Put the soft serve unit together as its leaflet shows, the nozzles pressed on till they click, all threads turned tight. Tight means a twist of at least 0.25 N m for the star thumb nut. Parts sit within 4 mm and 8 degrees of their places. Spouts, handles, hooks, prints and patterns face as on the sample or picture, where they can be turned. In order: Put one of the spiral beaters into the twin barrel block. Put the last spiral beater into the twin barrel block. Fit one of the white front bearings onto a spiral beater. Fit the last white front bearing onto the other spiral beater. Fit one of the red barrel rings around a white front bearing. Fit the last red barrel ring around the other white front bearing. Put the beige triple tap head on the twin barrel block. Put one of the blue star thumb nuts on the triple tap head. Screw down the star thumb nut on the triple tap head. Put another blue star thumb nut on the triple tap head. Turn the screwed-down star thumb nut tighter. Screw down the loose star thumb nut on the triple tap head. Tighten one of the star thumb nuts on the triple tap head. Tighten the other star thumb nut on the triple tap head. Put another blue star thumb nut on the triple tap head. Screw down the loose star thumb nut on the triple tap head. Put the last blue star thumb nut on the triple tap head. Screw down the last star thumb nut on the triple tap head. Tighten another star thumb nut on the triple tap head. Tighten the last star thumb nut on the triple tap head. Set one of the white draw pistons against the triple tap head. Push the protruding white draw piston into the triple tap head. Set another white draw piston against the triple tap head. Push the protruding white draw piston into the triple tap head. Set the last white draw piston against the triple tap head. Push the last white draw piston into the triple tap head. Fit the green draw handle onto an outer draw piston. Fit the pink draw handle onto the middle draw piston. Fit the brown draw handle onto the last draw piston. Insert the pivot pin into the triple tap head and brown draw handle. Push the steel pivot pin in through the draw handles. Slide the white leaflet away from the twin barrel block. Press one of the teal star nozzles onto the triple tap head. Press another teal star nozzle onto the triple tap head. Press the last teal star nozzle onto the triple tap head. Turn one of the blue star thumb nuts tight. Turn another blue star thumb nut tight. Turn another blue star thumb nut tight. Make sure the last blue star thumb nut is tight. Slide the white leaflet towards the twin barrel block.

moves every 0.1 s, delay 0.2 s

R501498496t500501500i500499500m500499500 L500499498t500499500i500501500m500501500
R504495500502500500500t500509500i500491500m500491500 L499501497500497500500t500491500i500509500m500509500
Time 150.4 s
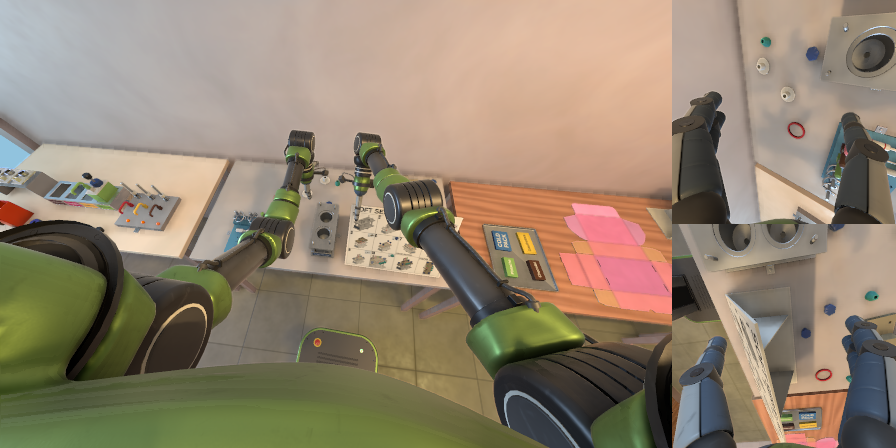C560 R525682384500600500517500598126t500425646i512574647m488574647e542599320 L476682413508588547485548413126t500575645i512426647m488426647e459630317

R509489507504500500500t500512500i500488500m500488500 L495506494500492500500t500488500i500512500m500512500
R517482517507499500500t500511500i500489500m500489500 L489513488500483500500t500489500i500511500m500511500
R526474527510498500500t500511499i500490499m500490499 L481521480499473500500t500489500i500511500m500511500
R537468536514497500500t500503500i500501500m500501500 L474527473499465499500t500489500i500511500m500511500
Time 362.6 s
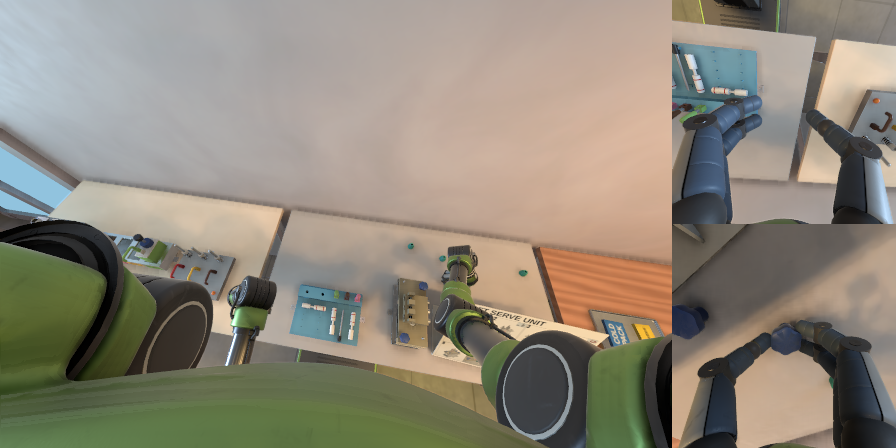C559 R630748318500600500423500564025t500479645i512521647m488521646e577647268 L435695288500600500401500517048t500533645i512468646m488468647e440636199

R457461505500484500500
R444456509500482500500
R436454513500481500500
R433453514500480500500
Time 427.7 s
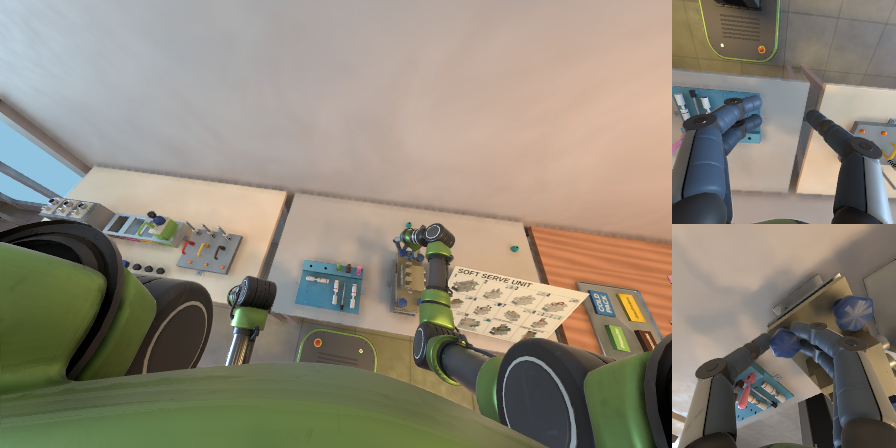C560 R574721347500600500575500434022t500479644i512515645m488521646e562653253 L435695287500600500401500517048t500533645i512468646m488468647e440636199

hold
Rt500522491i500487495m500479492
R500498498t500506498i500496499m500494498
Rt500499500i500501500m500501500
Rt500498500i500502500m500502500
Rt500497500i500503500m500503500
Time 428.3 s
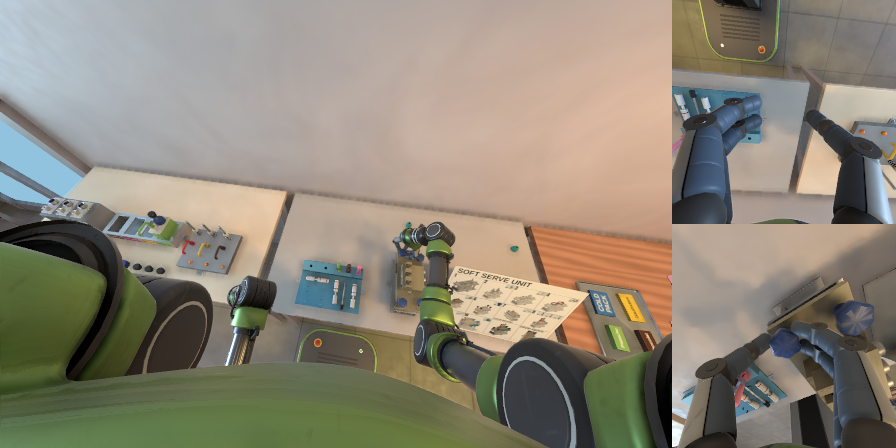C560 R574721347500600500579500439025t500478644i512516645m488523646e562653255 L435695288500600500401500517048t500533645i512468646m488468647e440636199

Rt500496500i500506500m500504500
Rt500493501i500512501m500505500
Ri500513501
Rt500497501i500508501
Ri500503500
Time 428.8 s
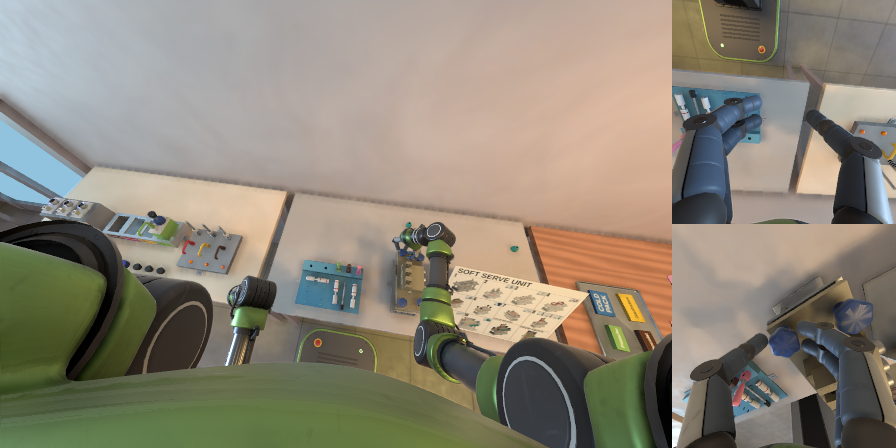C559 R574721347500600500579500439037t500472644i512524646m488527646e562653254 L435695288500600500401500517048t500533645i512468646m488468647e440636199

hold
hold
R499498499
Rt500499500
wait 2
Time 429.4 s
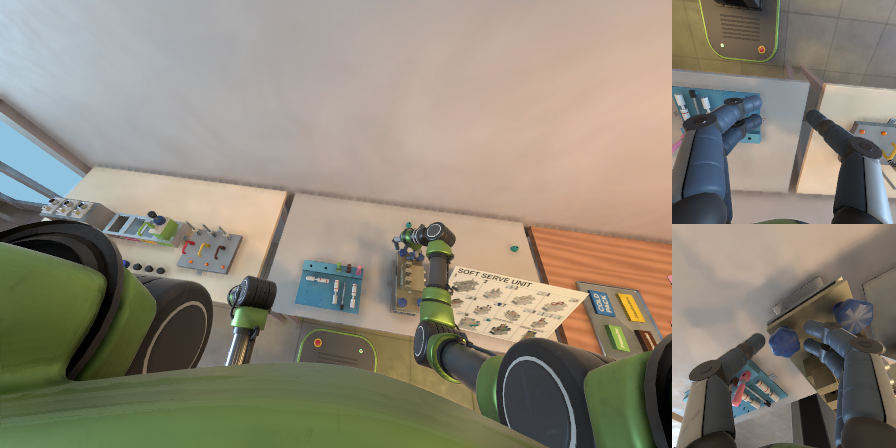C559 R574721347500600500579500438042t500470645i512529646m488529646e562653254 L435695288500600500401500517048t500533645i512468646m488468647e440636199

R500498499
R500492499
R500484499501499500500t500504500i500497500m500496500
R499476498502492499500i500496500m500495500
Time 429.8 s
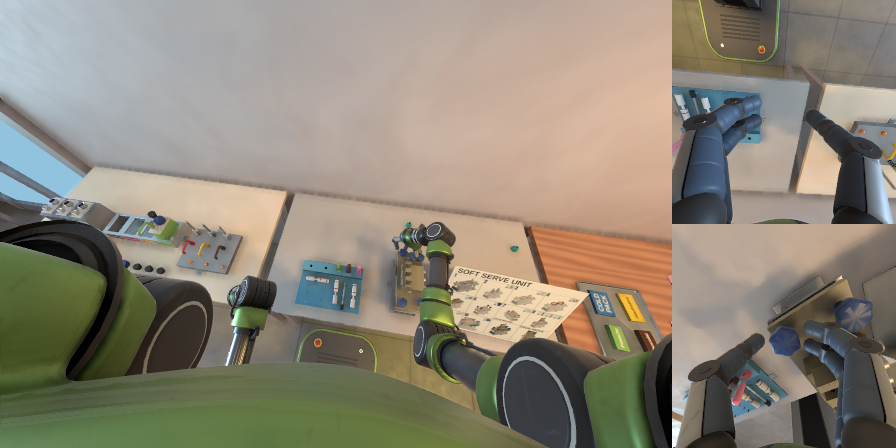C559 R574720347500600500579500439043t500469645i512529646m488529646e562653254 L435695288500600500401500517048t500533645i512468646m488468647e440636199

R497471496503483498500t500504500
R491470490504473497500t500504500i500496500m500495500
R485471484506465496500t500504500i500496500m500496500
R479476476507460494500t500504500i500496500
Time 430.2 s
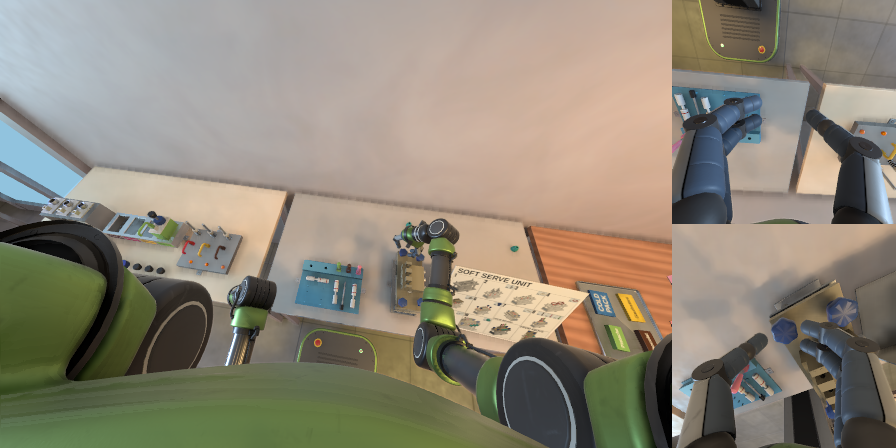C559 R573713346502600502585500447035t500473645i512526646m488525646e562653253 L435695288500600500401500517048t500533645i512468646m488468647e440636199

R475482470508457493500i500498500m500498500
R472491464508456492500t500512496i500491498m500490497
R471499461508456492500t500503500i500498500m500498500
R471507458507457491500t500509497i500493498m500492498
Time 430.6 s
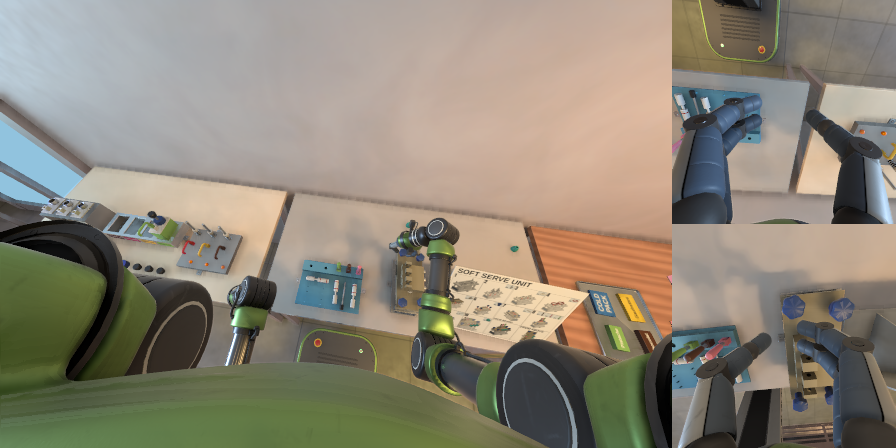C559 R567706339505599512599496488027t500478645i512522646m488521646e560654248 L435695288500600500401500517048t500533645i512468646m488468647e440636199

R472513456506457490500t500494502i500503501m500505501
R475519455504457489500m500504501
R477523455503457489500
R481527456502456489500t500497501i500502501
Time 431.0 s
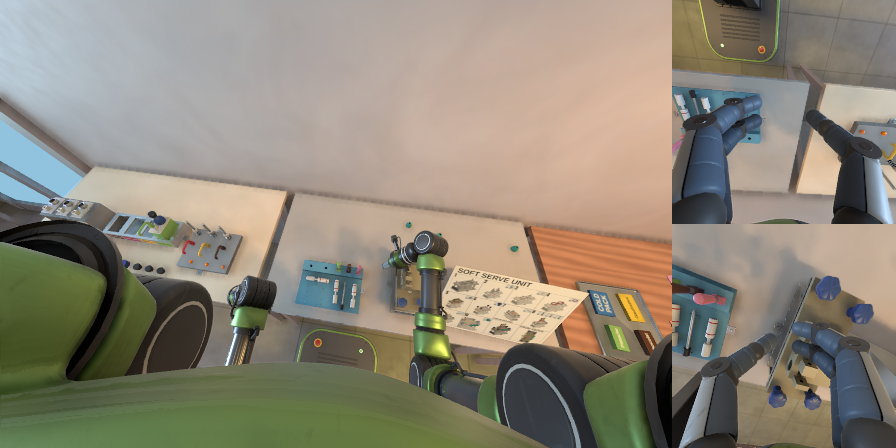C559 R558708327508597523593485535018t500483644i512518645m488517645e557655236 L435695288500600500401500517048t500533645i512468646m488468647e440636199

R483528457501456488500
R486529458500456488500
R489529459498457487500
R492528460497457487500
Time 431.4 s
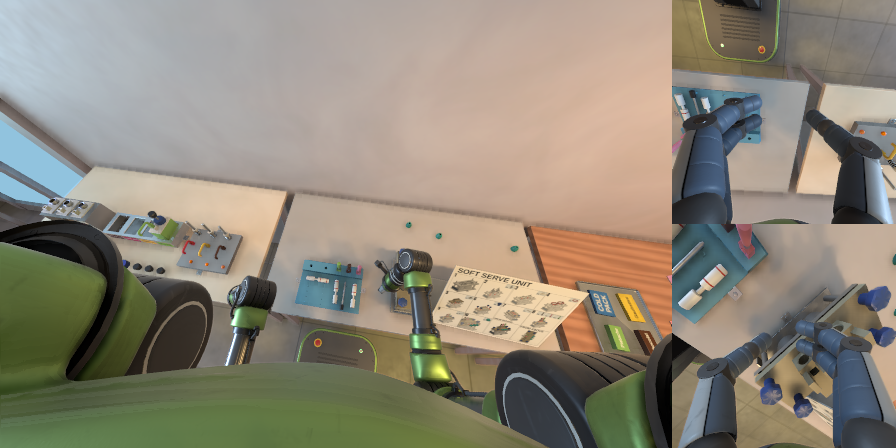C559 R552717313508595529563473573026t500478645i512521647m488520646e556654225 L435695288500600500401500517048t500533645i512468646m488468647e440636199

R494527462496457487500 L501500500t500497500i500503500m500503500
R495525464495457488500 L508501501500502500500t500493499i500506499m500506499
R496523466495457489500 L517502502500505500500t500497500i500503500m500503500
R497520468494458489500 L532505505500509499500t500491498i500507499m500508499
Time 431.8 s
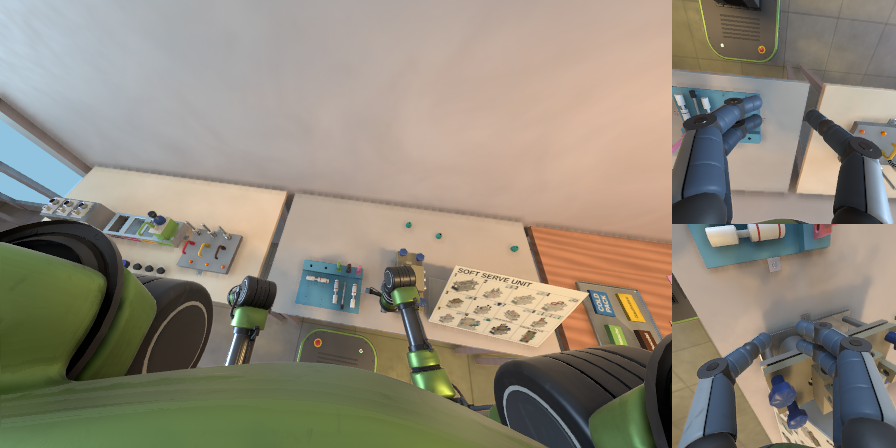C559 R549726300507595530518469593026t500478645i512521647m488520646e559653217 L435695288500600500401500517046t500532645i512469646m488469647e440636199

R497517469494459489500 L547507508500513498500t500501501i500499501m500499501
R498514470493459490500 L561509511500517497500t500502501
R498512472493459490500 L571511513500521497500
R498510472492458491500 L578512514500523497500m500498500
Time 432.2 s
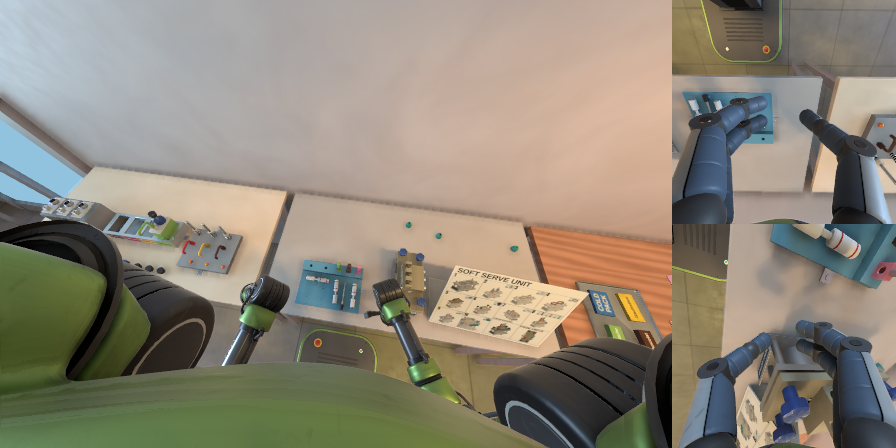C559 R547732290505596527470476592026t500478645i512521647m488520646e564652213 L446697290501600500404501527036t500527645i512473646m488474646e427637205

R498508472492457491500 L582512514500523497500i500499500
R498505472492456492500 L584512512500523497500
R498503472492456493500 L585511510500522497500
R497500473492456494500 L585510507500521497500
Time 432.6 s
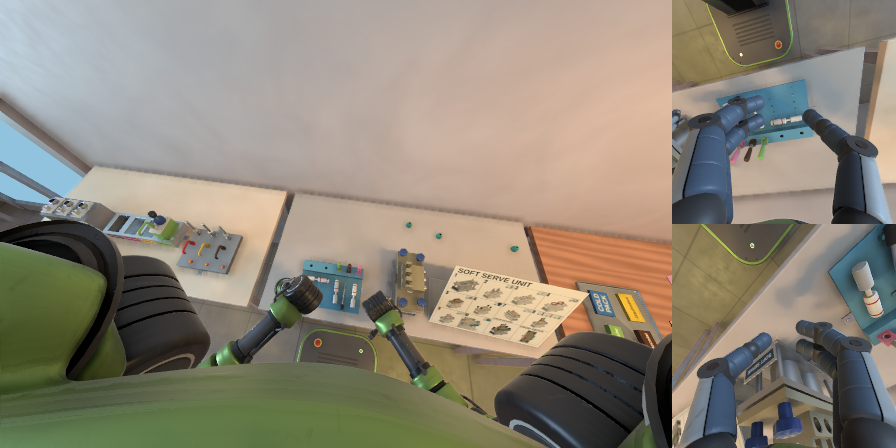C559 R547735281504598521429488570026t500478645i512521647m488520646e570650210 L470701294504600500413503550042t500530646i512471647m488471647e417645227

R496499473492457495500 L584508505501519497500
R495497473492456495500 L584506503501518498500
R495497473492456496500 L584505502501516498500
R495497473493456497500 L584503500500515499500
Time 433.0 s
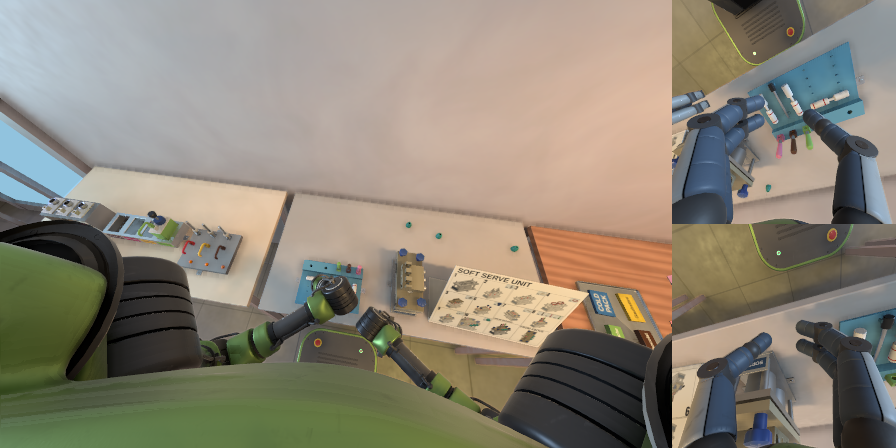C559 R545736272502599513404498528026t500478645i512521647m488520646e579648210 L497704296506600500427504568042t500530646i512471647m488471647e427652245

R496498473493456498500 L584501499500513500500
R496499474493457499500 L584499498500512501500
R496500476494459499500 L584498497500511501500
R497501480495467500500 L584497497501510501500
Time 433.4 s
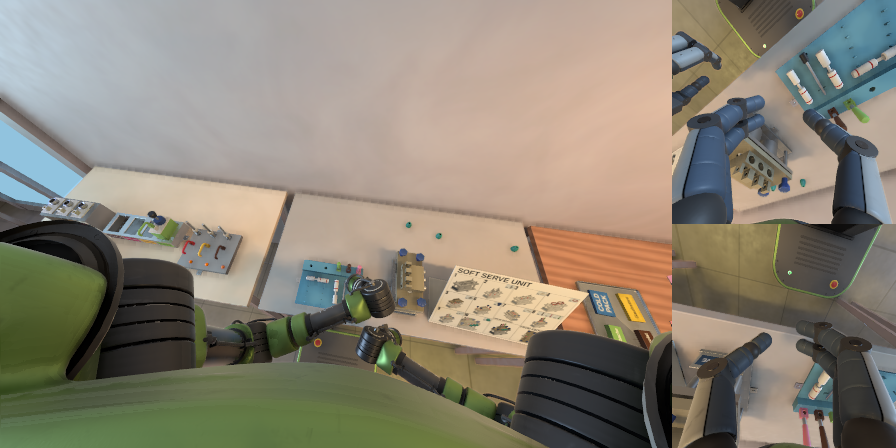C559 R543735263501600506402502480026t500478645i512521647m488521646e590646213 L524705296506600499439504579042t500530646i512471647m488471647e447655255

R498502485497476500500 L583497497501510501500
R499501491498486500500 L583499497501509502500
L582502496501509502500
L578509497501509502500
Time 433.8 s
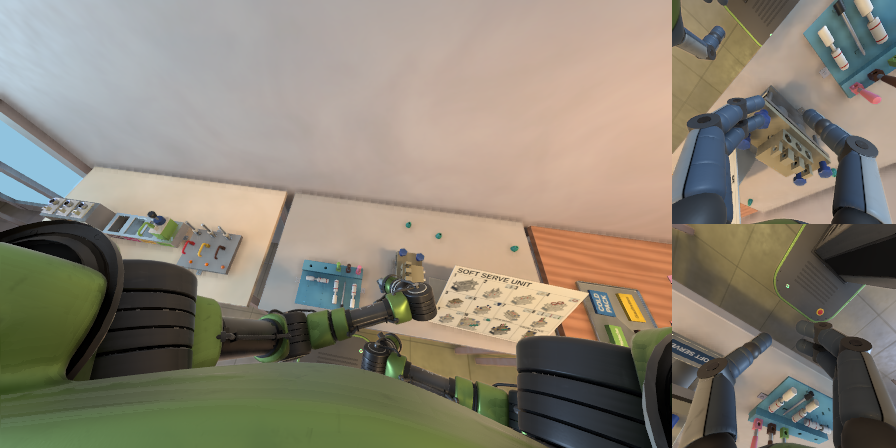C559 R542735257500600501416501446026t500478645i512521647m488521646e599643219 L551705295503600499448502586042t500530646i512471647m488471647e470652261

R499500499500499500500 L570517498501509501500
L553526498500507501500
L535534499500505500500
L517534499500503500500
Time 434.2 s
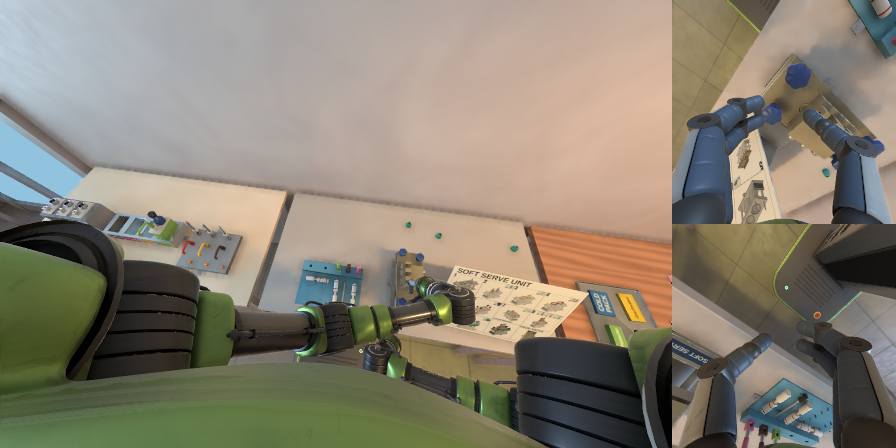C559 R542735256500600500418500443026t500478645i512521647m488521646e600642221 L576709294500600500457500590042t500530646i512471647m488471647e496641264

L506530499
L500520499
hold
hold
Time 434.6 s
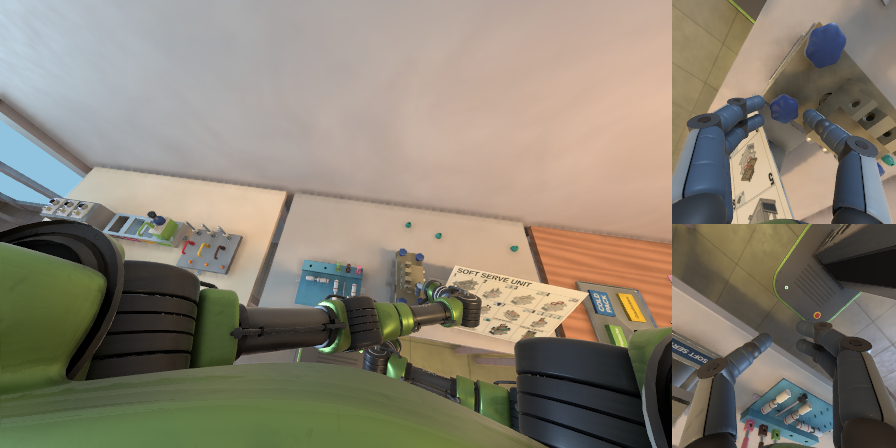C559 R542735256500600500418500443026t500478645i512521647m488521646e600642221 L582719294499600500460500592042t500530646i512471647m488471647e510630265

hold
hold
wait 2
L498499499
R498500499 L497499499
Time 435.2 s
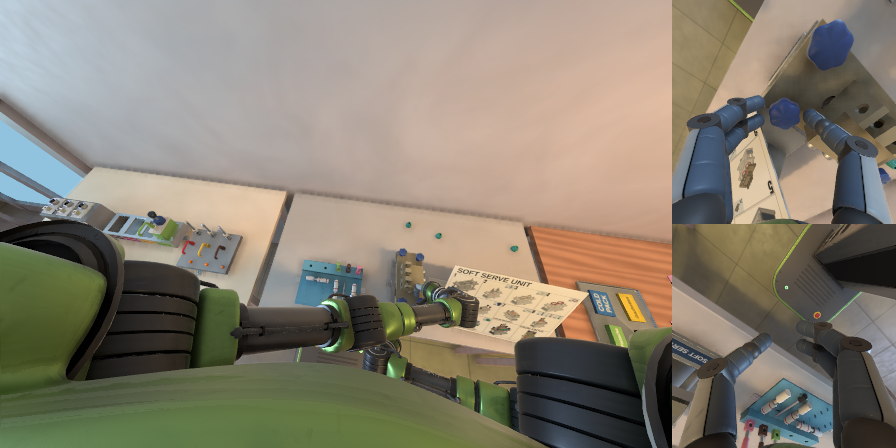C559 R542735256500600500418500443026t500478645i512521647m488521646e600642221 L582721294500600500460500592042t500530646i512471647m488471647e512629266

hold
hold
hold
hold
Lt500493500i500507500m500507500
